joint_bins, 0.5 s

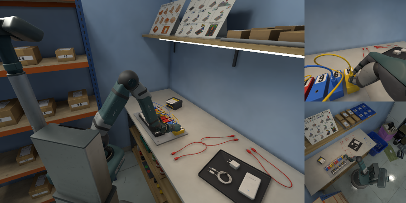R joints 45 29 134 -44 55, 470 -353 66, 73 -2 -69, 7 -99 11, 1, tips 15 36 124, 16 58 126, 6 45 63. Torso joints 603. Base. Camera -438 -438 742, 86 25 -45, 26 -96 -3

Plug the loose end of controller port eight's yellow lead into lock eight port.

127 130 127 126 127 0 128 131 126 129 125 126 128 128 128 128 128 128 128
